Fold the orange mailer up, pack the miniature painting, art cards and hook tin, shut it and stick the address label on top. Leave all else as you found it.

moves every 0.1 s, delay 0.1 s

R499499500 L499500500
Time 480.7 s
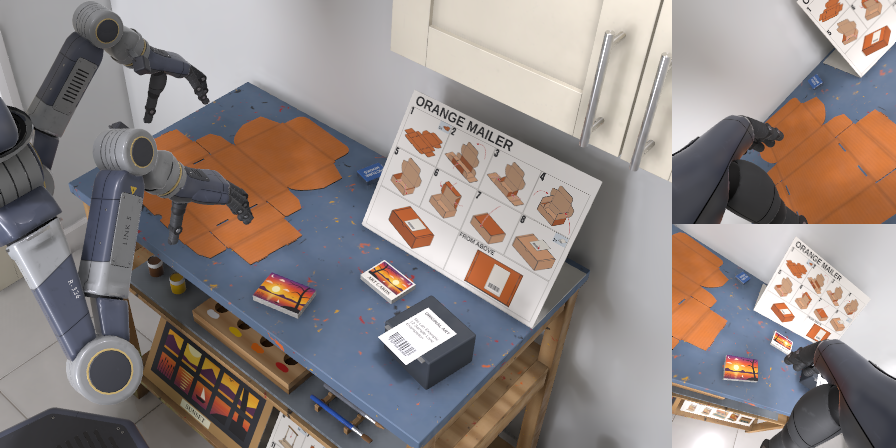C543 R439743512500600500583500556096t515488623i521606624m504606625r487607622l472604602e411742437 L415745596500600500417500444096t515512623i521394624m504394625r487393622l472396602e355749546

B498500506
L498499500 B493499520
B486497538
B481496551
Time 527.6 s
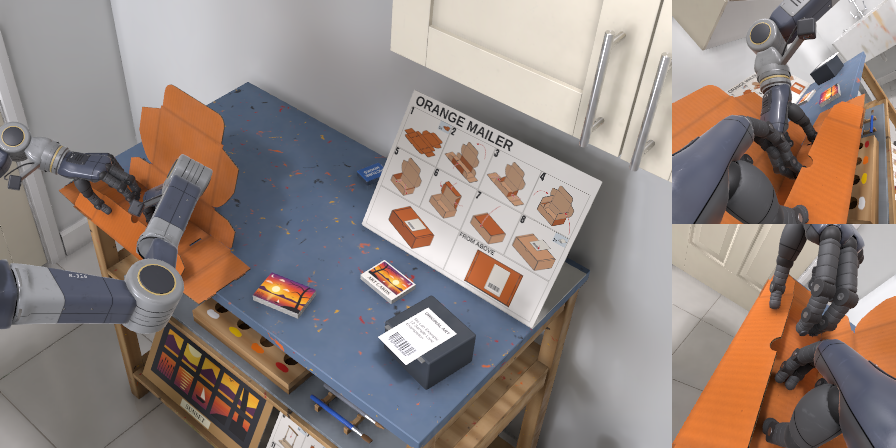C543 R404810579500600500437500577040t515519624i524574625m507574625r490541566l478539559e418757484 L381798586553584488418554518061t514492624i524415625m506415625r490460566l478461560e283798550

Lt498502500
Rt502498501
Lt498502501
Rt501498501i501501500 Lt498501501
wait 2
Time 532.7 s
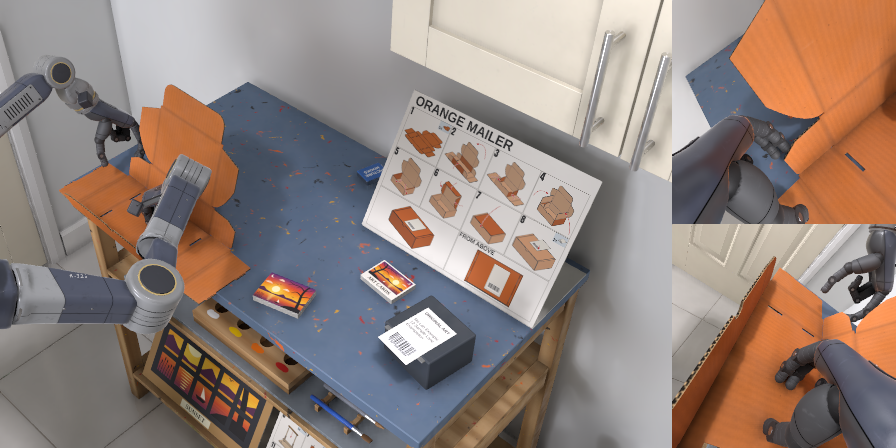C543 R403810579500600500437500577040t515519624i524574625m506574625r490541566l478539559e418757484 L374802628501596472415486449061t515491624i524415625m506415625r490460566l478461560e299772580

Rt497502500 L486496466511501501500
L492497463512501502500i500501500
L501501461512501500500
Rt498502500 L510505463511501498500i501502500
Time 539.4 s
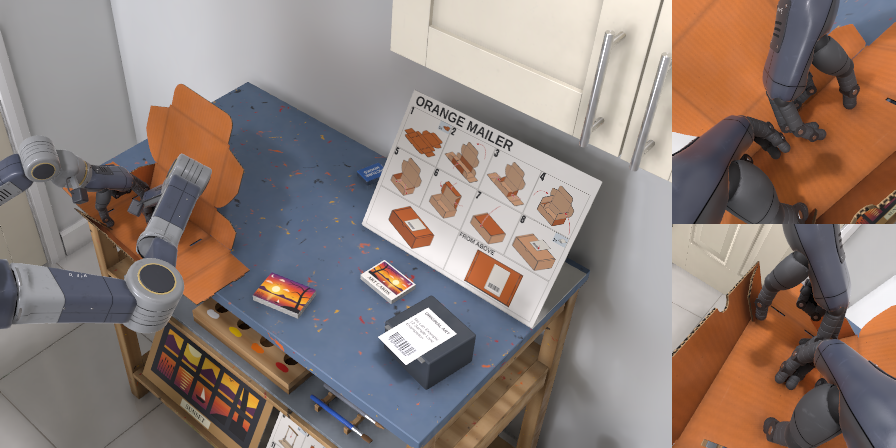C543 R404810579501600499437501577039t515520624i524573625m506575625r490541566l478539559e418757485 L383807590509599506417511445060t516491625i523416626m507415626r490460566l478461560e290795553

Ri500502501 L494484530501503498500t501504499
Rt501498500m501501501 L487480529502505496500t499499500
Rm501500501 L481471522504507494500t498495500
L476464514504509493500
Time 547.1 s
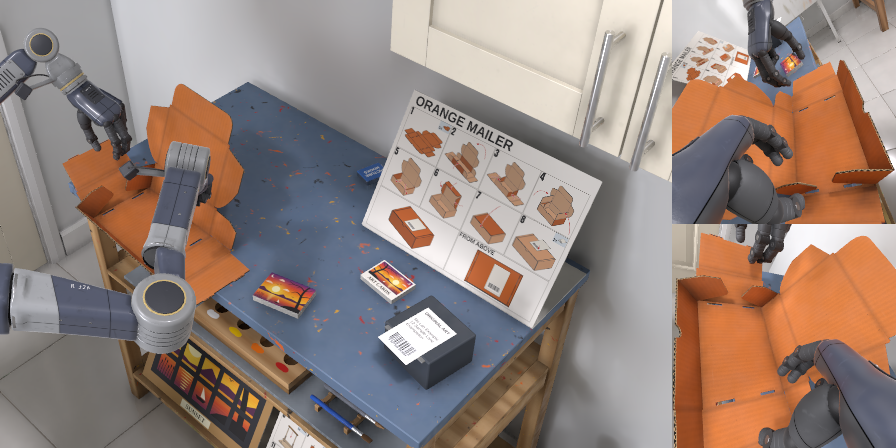C543 R419786563489599494494506600060t515509625i524585625m506585626r490541566l478539559e427743463 L376779606506600497412506547040t515481624i523425626m507426625r490460566l479461560e294766587

R520503497499515504500 L522526474503509504500
R520502496499516504500 L520532477502508503500
R519501497499516504500 L514537484501505502500
R519502497499515504500e501496499 L507541493501502501500
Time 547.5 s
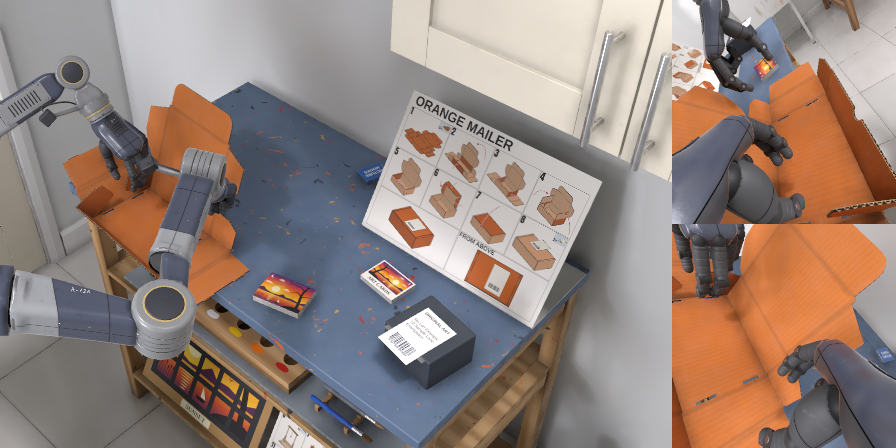C543 R428787561481598496518508598060t515509625i524585625m506585626r490541566l478539559e427744461 L385792596499600500418500558040t515481624i523425626m507426625r490460566l479461560e301768583

R519502497499515504500 L503540500
R520502497499516504500 L501534502
R519502496499515504500 L500525501
R518502496499514504500 L499516500
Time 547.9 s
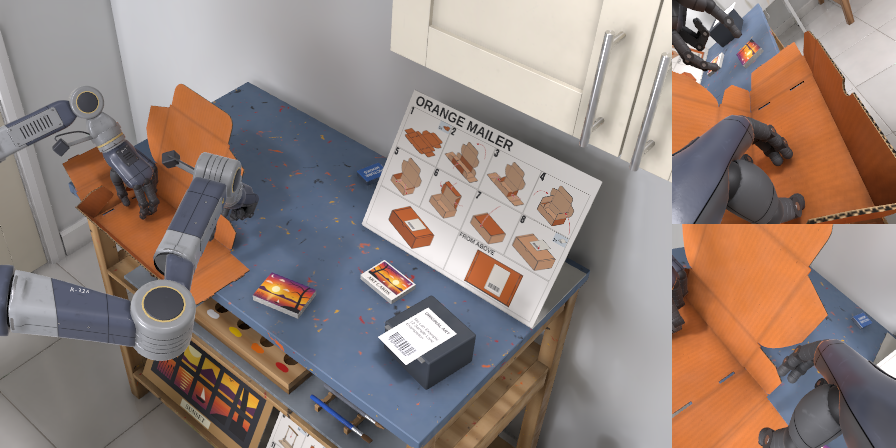C543 R437788561474597499540511591060t515509625i524585625m506585626r490541566l478539559e428743459 L387809595499600500419499559040t515481624i523425626m507426625r490460566l479461560e302772579

R513501497499511503500 L499509500
R506501499499506501500 L498509501
hold
Lm499498500
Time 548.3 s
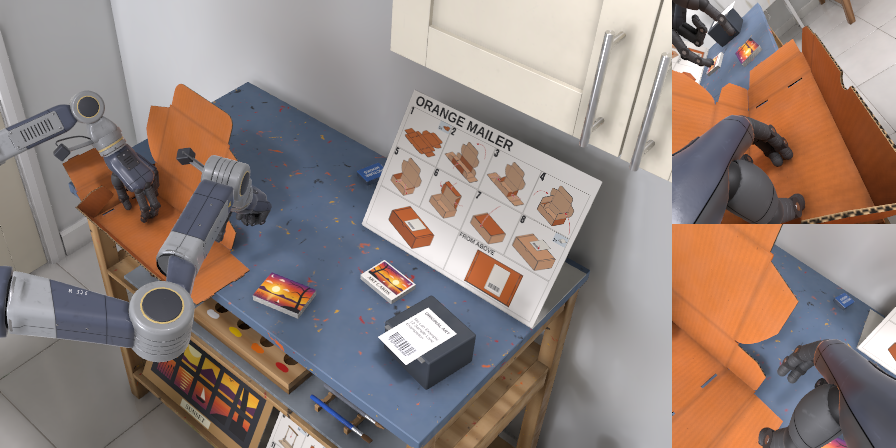C543 R442788559471596502551514585060t515509625i524585625m506585626r490541566l478539559e428743459 L387810595500600500419500559039t515481624i524427625m507427625r490460566l479461560e302773578

R499500501
hold
Lm500499501
R499500502 Li500498501
hold
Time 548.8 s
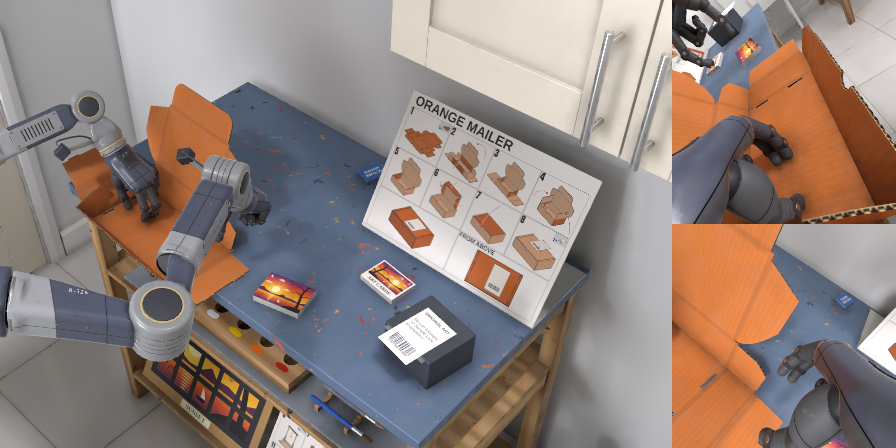C543 R442789560471596502551514585060t515509625i524585625m506585626r490541566l478539559e428743460 L387810595500600500419500559040t515481624i524427625m506425625r490460566l479461560e302773578

hold
Lt499500501m501499501
Li500497501
R500502501 Li500497500
R500514507
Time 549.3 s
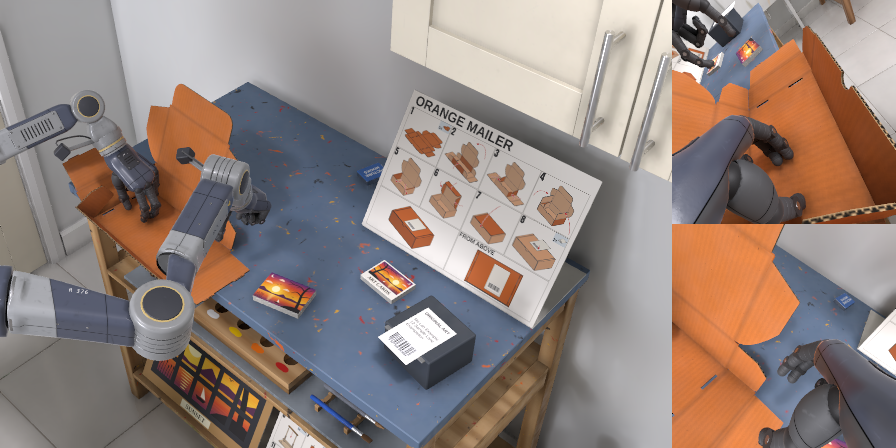C543 R442789560471596502551514585060t515509625i524585625m506585626r490541566l478539559e428743460 L387810595500600500419500559039t516480625i524427626m506425626r490460566l479461560e302773578

R500527514 Lt498500500i499496500
R496534518e495513517 Lm500499500
R490534515500499499500e495512514
R482517500500499497500e499505497 Lt497500499i500498500
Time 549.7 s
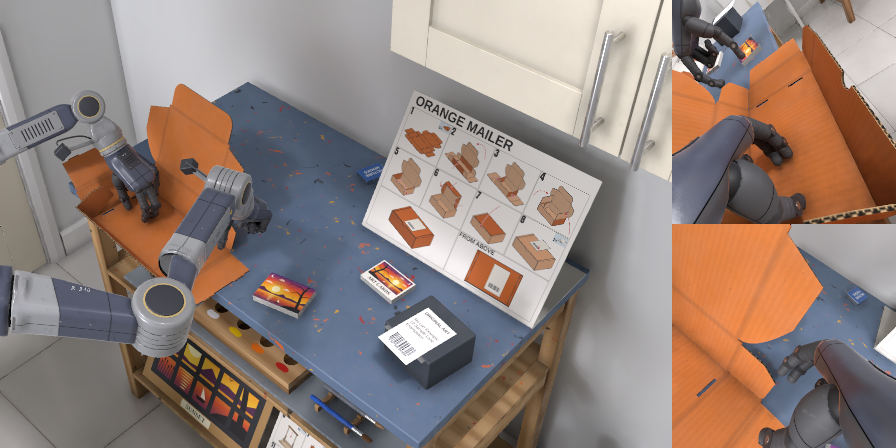C543 R440801566471596502551514585060t515509625i524585625m506585626r490541566l478539559e426747465 L387810595500600501419499559040t516480625i524425625m507425625r490460566l479461560e302773578

R475500486499500494500e502499481
R470492484499500490500e503494481
R465493489499499488500e503490491 Lt497500500i500499501m500500501
R462497498500499488500 Lt499497500i500500501m500501500
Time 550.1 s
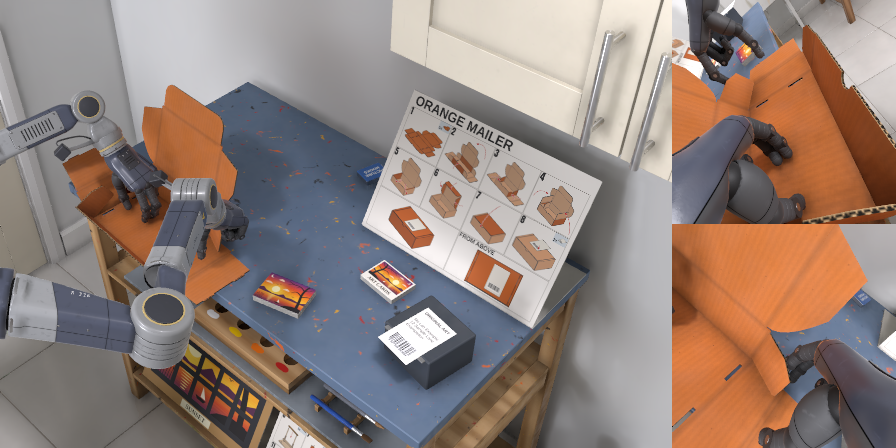C543 R430802561482598500552509585061t515509625i524585625m506585626r490541566l478539559e426747460 L387810595500600501419500558041t516481624i524425625m506426625r490460566l479461560e302773578

R462502507501499489500i500498500 Lt500492499i500502500m500503499r500500498l500500498
R465507515502499490500 Lt500490499i500504500m500504499r500500497l501500497
R471511520503499491500 Lt500491499i500503500r500500497
R480512525502500494500e494507529 Lt500494499m500501500r500500497l501500497
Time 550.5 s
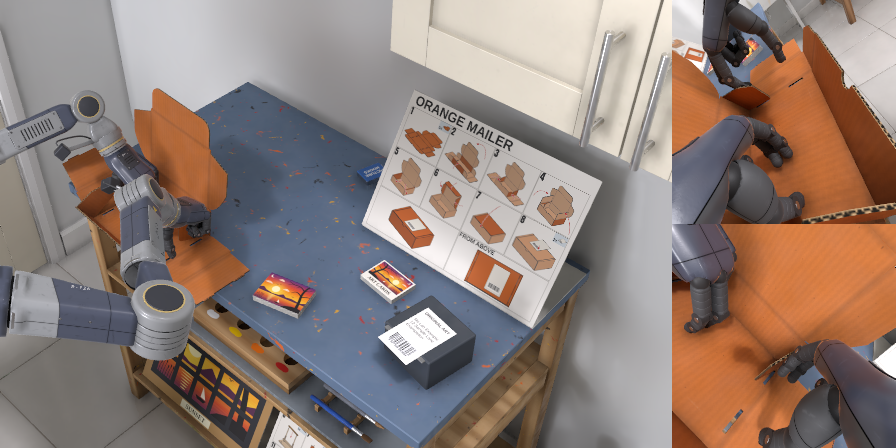C543 R415803565499600503551498586060t515509625i523583625m506585626r490541566l478539559e426747464 L387810595500600500419500558035t516477624i524425625m506429624r490460564l479461558e302773578

R489510529501500497500e493503531 Lt500499500m500499501r500500497
R497508526e493502525 L497509500t500501500m500498501l500500498
R501507520i500501500e494502518 Lt500503500i500501500r500499499l500499499
R502504511 Lm500498500l500499500
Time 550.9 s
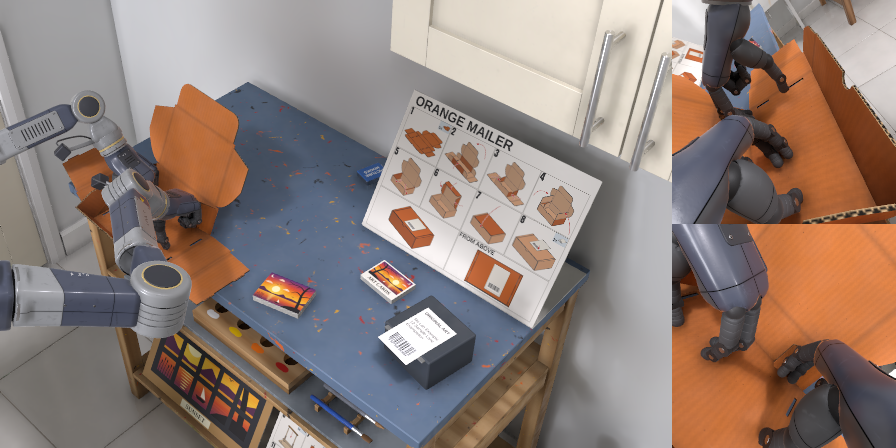C543 R411808576503600504551495586059t515509625i523583625m506584626r490541566l478539559e423749476 L387810595500600500419500559033t516475623i524426625m506428625r490460561l479461555e302773578

Lt500503501r500499501l500500501
Lt500504501r499500502l500500502
Rm500501499 Ll500501502
Lr500500502
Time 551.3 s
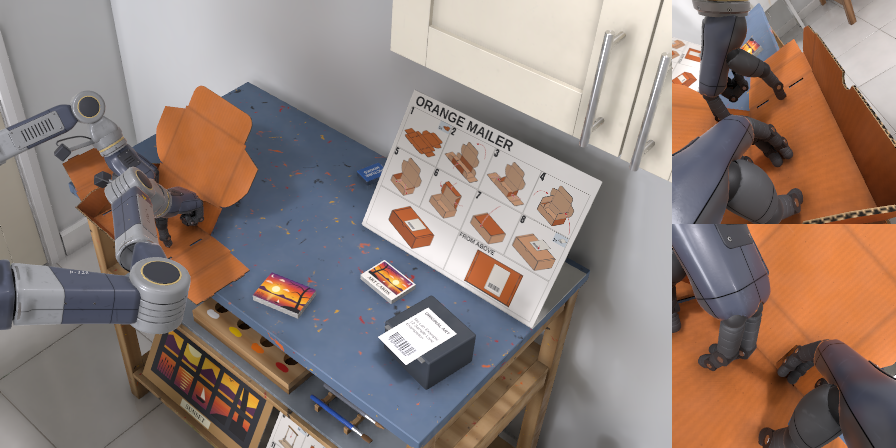C543 R412808578503600505551495586059t515509625i523584625m506584625r490541566l478539559e422750479 L388810595500600500419500558034t516476623i524426625m506427625r490460563l479460557e302773578

Ll500500501
R500500500m500502500 Ll500500501
Li500500501r500500501
hold
Ll501500501
Rm500501501 Lr500500501
hold
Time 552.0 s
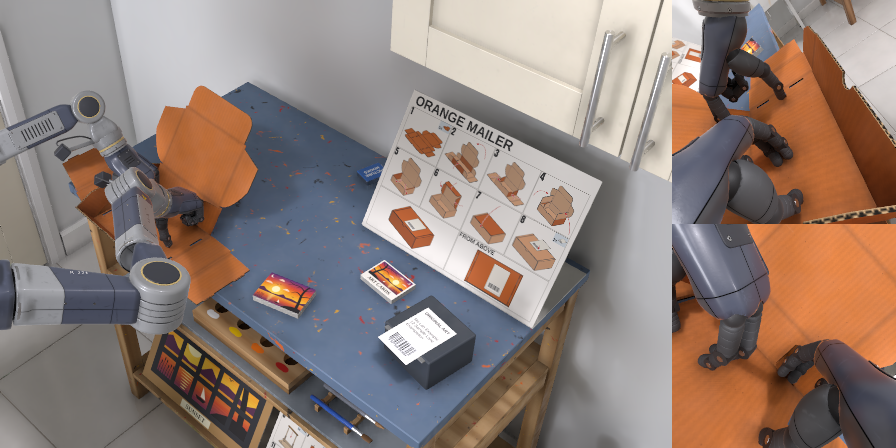C543 R412808578503600505551495586060t515509625i523584625m506584625r490541566l478539559e422750478 L388810595501600500419501559034t516476624i524426625m506427625r490460565l479461558e302773578

hold
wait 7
R499494489
R499488477500500501500
R504483472499500502500
